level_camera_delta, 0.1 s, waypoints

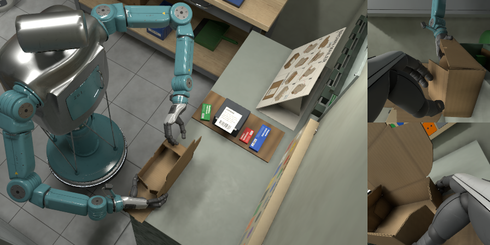R -21 1338 427, 52 28 81, 84 3 -55, 96, tips 15 -20 118, 21 116 117, 4 116 119. L 79 1270 598, 37 61 -70, 66 36 66, 42, tips 15 -20 124, 21 -79 125, 4 -74 126. Base. Camera 2209, 7 88 47, 100 -8 0

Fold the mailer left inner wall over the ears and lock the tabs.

R501500500499500499499t502508503i500496502m500497501 L504514479502487499501t500500500i500501501m500499499 B501500500
